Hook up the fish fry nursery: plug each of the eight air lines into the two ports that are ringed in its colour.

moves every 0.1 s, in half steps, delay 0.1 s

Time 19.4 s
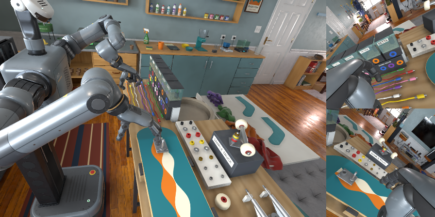C534 R490599353500600500598500521096t517487622i529606623m506607625r482607621e398592309 L468610453505600492418500443032t517489615i527425610m506456575r487459566e423551528

L513548494t500489498i500505500
L513548494t500488500i500505500
L513548494t500491500i500504500
L513548494t500502499i500503499
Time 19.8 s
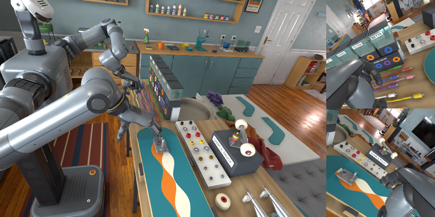C534 R490599353500600500598500521096t517487622i529606623m506607625r482607621e398592309 L471618452505600493418500442017t517478608i526433609m506456575r487459566e427555525

L513548494499498498500t501495497i499511495m500500498r500500498
L513548494t500501500i500501500m500501500r500500501
L513546494t500499501m500500501r500500501
L515548496500498500500t500501501i500498502m500500501
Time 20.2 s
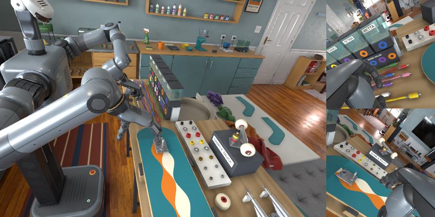C534 R490599353500600500598500521096t517487622i529606623m506607625r482607621e398592309 L475630450505600492419500442006t518471606i525442606m506456574r487459566e430560522

L513548494t501490496i499509496m500500498r500500498
L513548494t500498500i500499501m500500499r500501500
L513548494m500500501
L513548494m500500501r500500501
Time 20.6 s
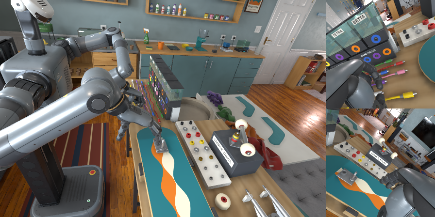C534 R490599353500600500598500521096t517487622i529606623m506607625r482607621e398592309 L477639449505600492419499441001t518468606i525444606m506456574r487460566e434565519

L513546494500498500500
L512540496i500499500
L510536497
L506526498
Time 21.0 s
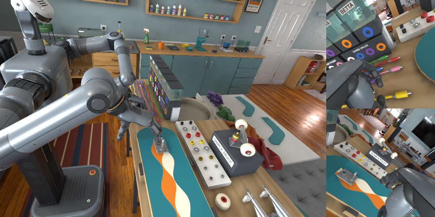C534 R490599353500600500598500521096t517487622i529606623m506607625r482607621e398592309 L481650448505600493420499440007t517470608i525437609m506456575r487460567e437570516

L503516498
L502508499
hold
hold
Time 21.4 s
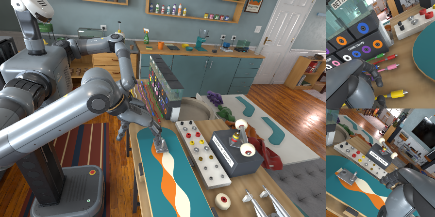C534 R490599353500600500598500521096t517487622i529606623m506607625r482607621e398592309 L482653447505600492420500440007t517470608i525437609m506456575r487460567e438572515

L502516493500498500500
L503530488501496502500
L501532489
L502526493
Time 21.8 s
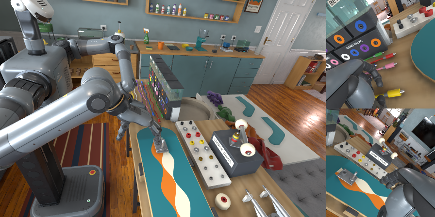C534 R490598353500600500598500521096t517487622i529606623m506607625r482607621e398592309 L482656446505600493421499439007t517470608i525437609m506456575r487460567e439574513

L500518497
L500510500
hold
hold
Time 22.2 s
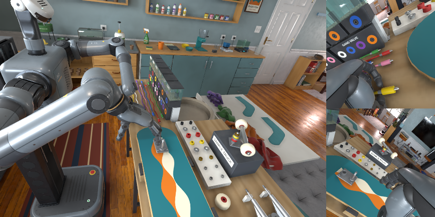C534 R490598353500600500598500521096t517487622i529606623m506607625r482607621e398592309 L482659445505600493421499439007t517470607i525437609m506456575r487460567e440576511

hold
Lt500495500i500505500
hold
Li500505500
Li500505500
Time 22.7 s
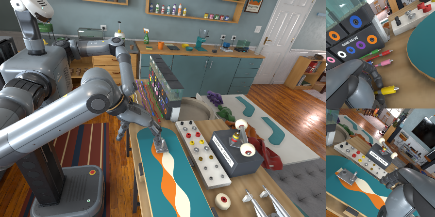C534 R490599353500600500598500521096t517487622i529606623m506607625r482607621e398592309 L482660445505600493421499439002t517467607i525441609m506456575r487460567e440576511

hold
Lt500498500
Lt500497500i500499500
Lt500499500i500502499
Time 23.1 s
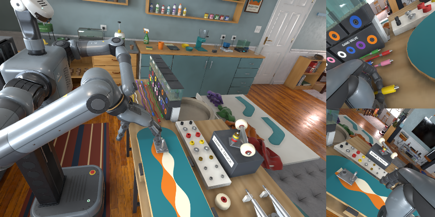C534 R490599353500600500598500521096t517487622i529606623m506607625r482607621e398592309 L482660445505600493421499439000t517465607i525445609m506456575r487460567e440576511

Lt501496498i500506497m500500498r500500498
Lt501492496i499510494m500500497r500500497
L500498503t501490495i499511494m500500497
L500484503m500500497r500500497
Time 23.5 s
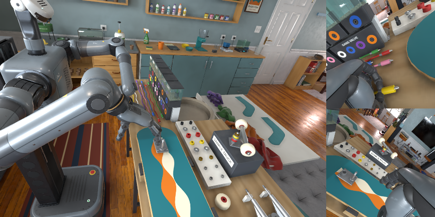C534 R490599353500600500598500521096t517487622i529606623m506607625r482607621e398592309 L482660445505600493421499439000t517464606i525446608m506456573r487460565e440576511

L500464500t502490496m500500497r500500497
L499446498t502493498i499506497m500500497r500500497
L499444498t502496499i500504499m500500497r500500497
L500454500m500500497r500500497
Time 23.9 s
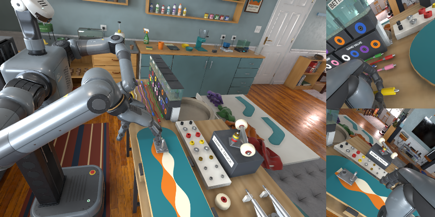C534 R490599353500600500598500521096t517487622i529606623m506607625r482607621e398592309 L482652445505600493421499439000t516464606i524447608m506456569r487460561e438572512

L501470502m500500497
Lt502495498i500505497m500500497r500499498
L500500500
hold
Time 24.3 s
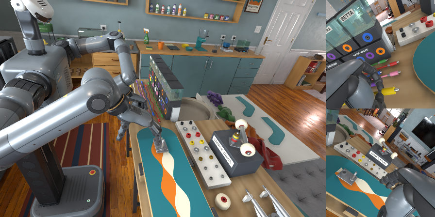C534 R490599353500600500598500521096t517487622i529606623m506607625r482607621e398592309 L482645445505600493421499439000t516464607i524447609m506456566r487459558e437568514

Lm500499499r500499499
L500474500492498499500
L498426501478492497500
L497390502469490496500
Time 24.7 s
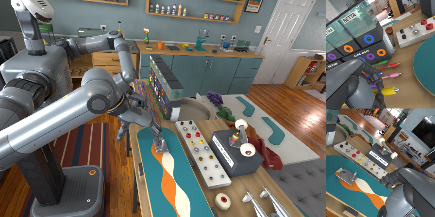C534 R490599352500600500598500521096t517487622i529606623m506607625r482607621e398592309 L482641445505599488422497438000t516464607i524447609m506455564r487458557e437568515

L497380502465488497500
L497382502465488497500t502493498i500506497r500499499
L498382501466488496500t502492497i499507496
L500384500469488496500t502491496i499508495
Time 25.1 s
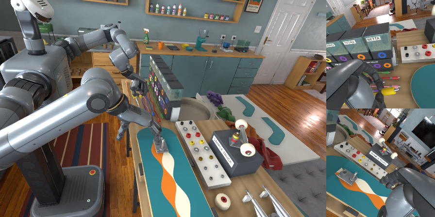C534 R490598353500600500598500521096t517487622i529606623m506607625r482607621e398592309 L482614444510593464427482434000t516464607i524447609m506455564r486457556e429561527

L500384500472488497500t502490495i499510494
L498382501472486497500t503489495i499511494e472466512
L497382500475486497500
L497382500478486497500i499511493
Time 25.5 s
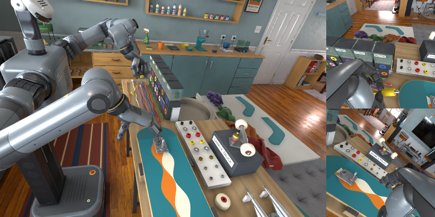C534 R490599353500600500598500521096t517487622i529606623m506607625r482607621e398592309 L482587444517583446434469432000t516463607i524448609m506455564r486457556e422555532

L499384498479484496500t503488495
L500384500479484496500
L497384500479484496500
L490390503479482496500
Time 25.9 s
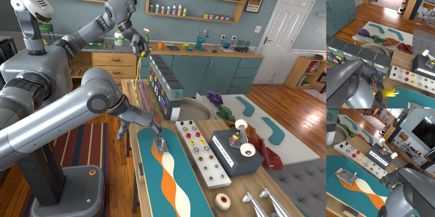C534 R490599353500600500598500521096t517487622i529606623m506607625r482607621e398592309 L482561443526572436441459430000t515463607i524448609m506455564r486457556e418549531

L483402508482480496500
L468418518483478498500
L448438528487474500500t503492496i499508495m500500499
L430460540490470503500t504491495i499509494
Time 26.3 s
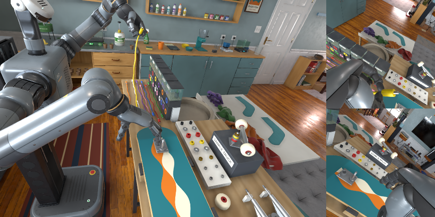C534 R490599352500600500598500521096t517487622i529606623m506607625r482607621e398592309 L477540446537563432452451428000t515462607i524448609m506455564r486457556e415542529

L416480551492466503500t504490495i499510494e447478527
L408498561495464507500t504488494i499511492
L409512565499464508500e433488535
L422526572500466510500e429494536
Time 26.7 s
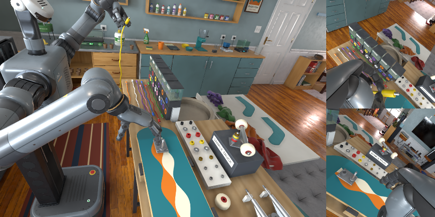C534 R490599353500600500598500521096t517487622i529606623m506607625r482607621e398592309 L462535456551561439470446421000t515463607i524448609m506455563r486457556e404538535

L437538578502468512500i499511493e426502538
L452552587506472513500e429512539
L464562593508474514500e437526540
L472568594508476514500e443536538
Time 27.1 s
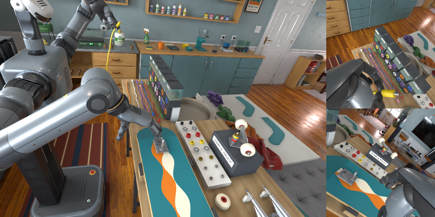C534 R490599353500600500598500521096t517487622i529606623m506607625r482607621e398592309 L448543473559565453494446416000t515462607i524448609m506455563r486457556e388539544

L478572594507476515500e443540535
L478572594508476514500
L478570594508476514500
L478570594508476514500
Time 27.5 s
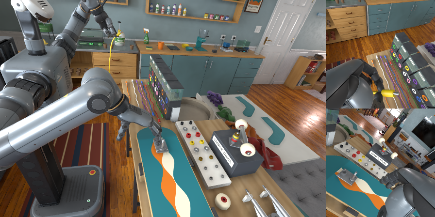C534 R490599353500600500598500521096t517487622i529606623m506607625r482607621e398592309 L442560497560574470516452414000t515462607i524448609m506455563r486457556e374549553

L478570594508476514500
L478570594507476512500
L478570594507476512500
L478570591508476514500
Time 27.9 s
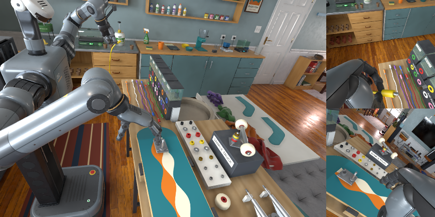C534 R490599353500600500598500521096t517487622i529606623m506607625r482607621e398592309 L437575519557581484536458417000t515462607i524448609m506455563r486457556e359558556

L480570590510476513500
L486572588509478511500
L494574579507480509500
L507578566508484507500t504492496i500508495m500500501r500500501
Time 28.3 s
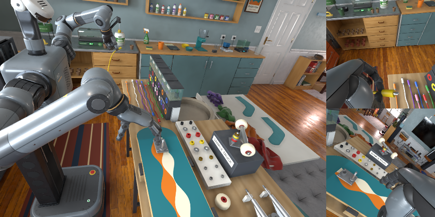C534 R490599353500600500598500521096t517487622i529606623m506607625r482607621e398592309 L434589536551586497551466421000t515462607i524448609m506455563r486457556e347564555

L521584552508488501500t503496498i499505497m500500502r500501502
L534588537509494498500m500501504r500501504
L544590526509498495500
L552592520508498494500m500501504r500501503
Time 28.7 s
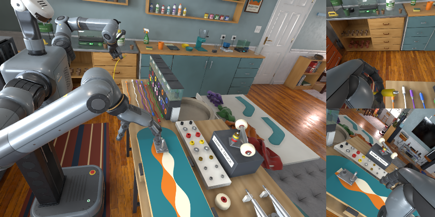C534 R490599353500600500598500521096t517487622i529606623m506607625r482607621e398592309 L438609549550587507559472424000t515463607i524448609m506456566r487458559e347564555

L555592518508498494500
L556592516508500494500
L558588515505500493500t503493497i499507496m500499500
L558582515503500495500
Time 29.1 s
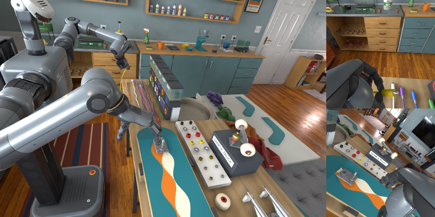C534 R490599353500600500598500521096t517487622i529606623m506607625r482607621e398592309 L450629554553584512559474423000t515463607i524448609m506457569r487459561e359564558

L559574517503500495500e570510508
L559568517t503496498i500504497r500500499e569510504
L562560517e567514501
L556554516m500500501r500500501
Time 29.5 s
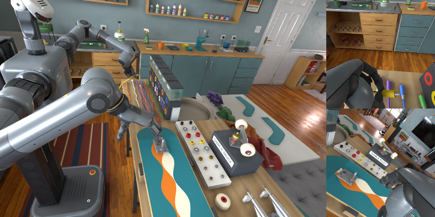C534 R490599353500600500598500521096t517487622i529606623m506607625r482607621e398592309 L462644558555583514558474423000t515463607i524448609m506456568r487459561e374567560

L551546516t503495498i500505497
L540536512499498498500i500506497
L526524507t503494498
L512512503t503493497i499507496m500500499r500500499
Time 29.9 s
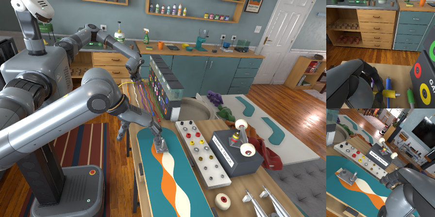C534 R490599353500600500598500521096t517487622i529606623m506607625r482607621e398592309 L472653561555582514559474424000t515463607i524448609m506456569r487459562e386571560

hold
L500502500
Lt503491496i499508495m500500498r500500498
hold
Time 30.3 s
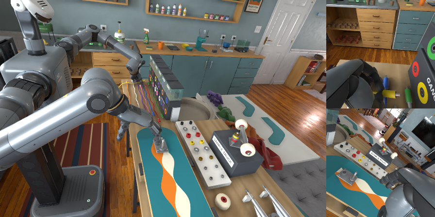C534 R490599353500600500598500521096t517487622i529606623m506607625r482607621e398592309 L473654562555582514559474424000t515463608i524448609m506456568r487459561e388572559

Lt503490496i499509494m500500498r500499498
hold
Lt504489495i499511493m500500498r500499499
hold
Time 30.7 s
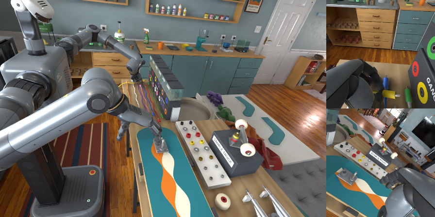C534 R490599353500600500598500521096t517487622i529606623m506607625r482607621e398592309 L473654562555582514559474424000t515463608i524448609m506456566r487458559e388572559

Lt503493497i499508496
Lt503496498i500505497m500500501r500501501
Lm500500503r500501502
hold
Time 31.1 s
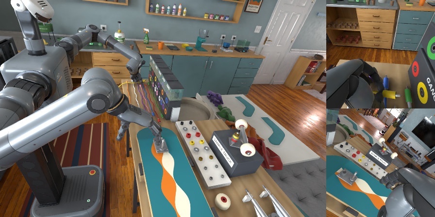C534 R490599353500600500598500521096t517487622i529606623m506607625r482607621e398592309 L473654562555582514559474424000t515463608i524448610m506456565r487458559e388572559

Lt503495498m500500503r500500503
L506502501499498498500
L522498505493488498500
L536496510488480497500
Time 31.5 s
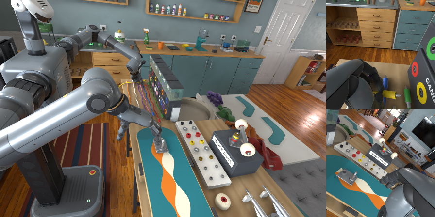C534 R490599353500600500598500521096t517487622i529606623m506607625r482607621e398592309 L474654562555582514560472425000t515463608i524448610m506456569r487459562e388572559

L536498510488482497500
L526500507490488497500
L515500506
L511500504499498498500
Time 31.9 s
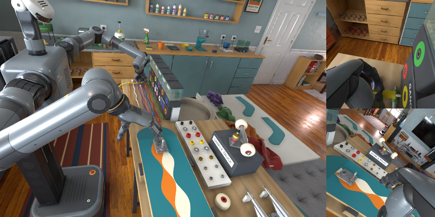C534 R490599353500600500598500521096t517487622i529606623m506607625r482607621e398592309 L480653564555582514568466435000t515463608i524448610m506456569r487458562e394574558

L511500504
L510500503
L506494501
L503486500
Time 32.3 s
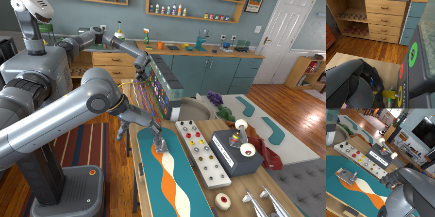C534 R490599353500600500598500521096t517487622i529606623m506607625r482607621e398592309 L482653564555582514568466436000t515463608i524448610m506456569r487458562e395574557

L502482499
L504484499
L504488499
L506492501t504493497i500507496
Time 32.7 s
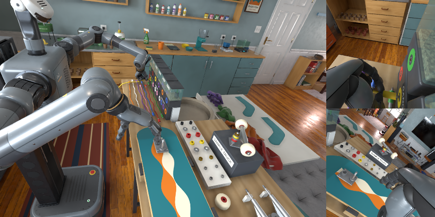C534 R490598353500600500598500521096t517487622i529606623m506607625r482607621e398592309 L482649564555582514568466436000t514463608i524447610m506456569r487458562e394573558

hold
Lt504492496i499508495m500500499r500500499
hold
Lt504491495i499509494m500500498r500500498
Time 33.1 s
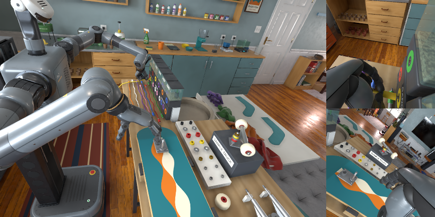C534 R490598353500600500598500521096t517487622i529606623m506607625r482607621e398592309 L482649564555582514568466436000t514463608i524447610m506456569r487458562e394573558

hold
Lt504490495i499510494r500500498
hold
Lt505489494i499511493m500500498r500500498
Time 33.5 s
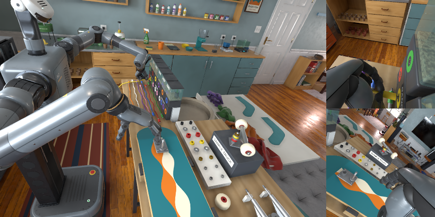C534 R490598353500600500598500521096t517487622i529606623m506607625r482607621e398592309 L482649564555582514569466436000t514463608i524447610m506456567r487458560e394573558

hold
Lt505487493i499512492m500500498r500499498
hold
hold
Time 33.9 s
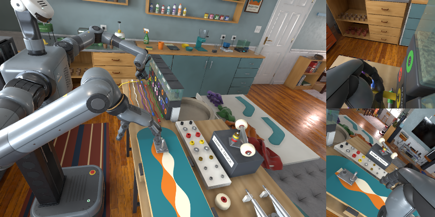C534 R490598353500600500598500521096t517487622i529606623m506607625r482607621e398592309 L482649564555582514569466436000t514463608i524447610m506456565r487458558e394573558

hold
hold
Li499513492m500499499r500500499
hold
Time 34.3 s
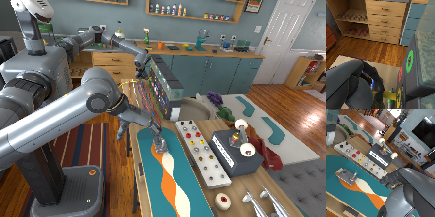C534 R490598353500600500598500521096t517487622i529606623m506607625r482607621e398592309 L482649564555582514569466436000t514463608i524447610m506456565r486457557e394573558

hold
hold
hold
hold
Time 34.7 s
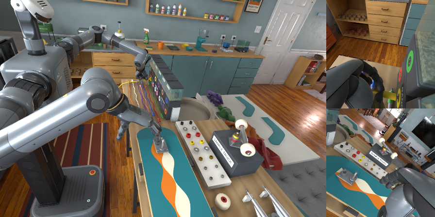C534 R490598353500600500598500521096t517487622i529606623m506607625r482607621e398592309 L482649564555582514569466436000t514463608i524448610m506455564r486457557e394573558

hold
L509498498
L513496497
L522496498
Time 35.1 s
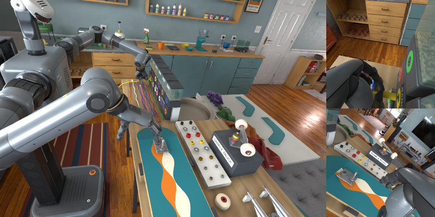C534 R490598353500600500598500521096t517487622i529606623m506607625r482607621e398592309 L482649564555583515569466436000t514463608i524447610m506455564r486457557e394573558

L527498499
L529502498
L526504497
L527504499
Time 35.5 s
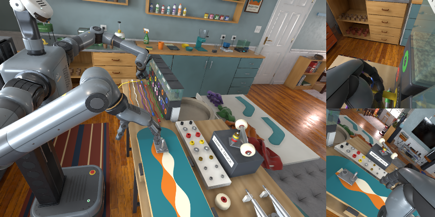C534 R489598353500600500598500521096t517487622i529606623m506607625r482607621e399592309 L484648565554583515569466436000t513462608i524447610m506455564r486457557e396574557

R506506501e497488500 L526502497
Re497488500 L518502496
L509502495
L503504495
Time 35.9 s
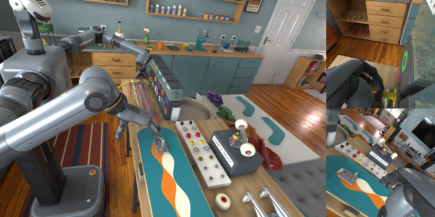C534 R489598353500600500598500521096t517487622i529606623m506607625r482607621e398591309 L484648565555582515569466436000t513461608i525446610m506455564r486457557e396573557

L499504496
R504504499e510502503 L499502496
hold
R503502500 L500502497
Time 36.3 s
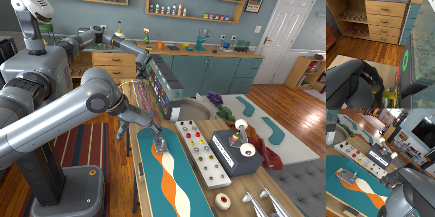C534 R490599353500600500598500521096t517487622i529606623m506607625r482607621e398592309 L484648564555582515568466436000t513462608i524446610m506455564r486457556e395573557

hold
R500502500
hold
hold
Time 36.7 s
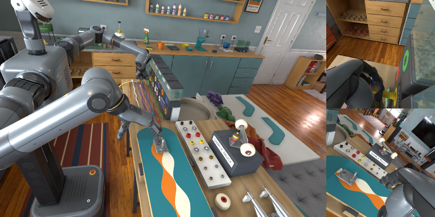C534 R490598353500600500598500521096t517487622i529606623m506607625r482607621e398592309 L484648564555582514568466436000t513462608i524447611m506455564r486457556e395573557

hold
hold
hold
hold
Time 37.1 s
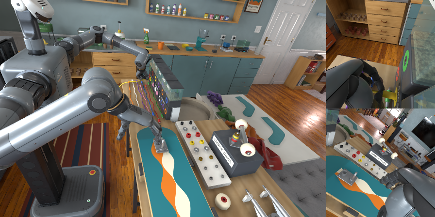C534 R490598353500600500598500521096t517487622i529606623m506607625r482607621e398592309 L484648564555582514568465436000t513462608i524447611m506455564r486457556e395573557

R498502497 L502502496
hold
hold
hold
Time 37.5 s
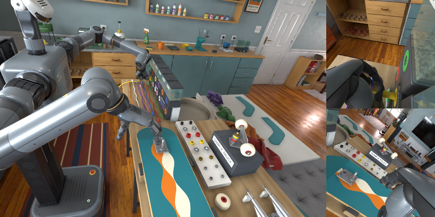C534 R490598353500600500598500521096t517487622i529606623m506607625r482607621e398592309 L484648564555582514569466436000t513462608i524447611m506455564r486457556e395573557

hold
hold
hold
hold
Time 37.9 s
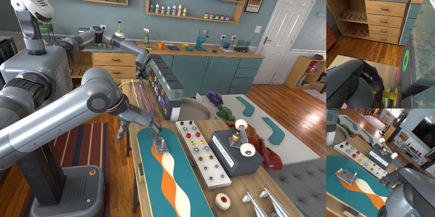C534 R490598353500600500598500521096t517487622i529606623m506607625r482607621e398592309 L484648564555582514569466436000t513462608i524447611m506455564r486457556e395573557

L500500497t505492495i499509493m500501502r500501502
Lt504501498i500499496m500500506r500502506
Lt504508500i501491498m500502508r500501506
Lt504509501i501490499m500501508r500501506
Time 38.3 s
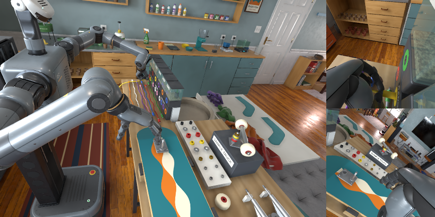C534 R490598353500600500598500521096t517487622i529606623m506607625r482607621e398592309 L484649564555582514568466436000t514463607i525445609m506455568r487459560e395573557

L500500500500500500500t503509501i501491501m500500505r500500507
L498504501t501504500i500497501m500500503r500500507
Lt500501499r500500506
L498502501t500499500i500501500m500500501
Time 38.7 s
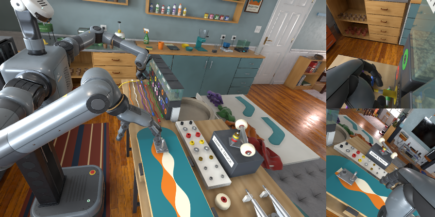C534 R490599353500600500598500521096t517487622i529606623m506607625r482607621e398592309 L484648564555582514568466436009t518472608i525436609m506456574r487460568e395573557

R498502501 L494494502
L491486502r500499500
R500502500 L480474498r500500499
L468462495r500500498
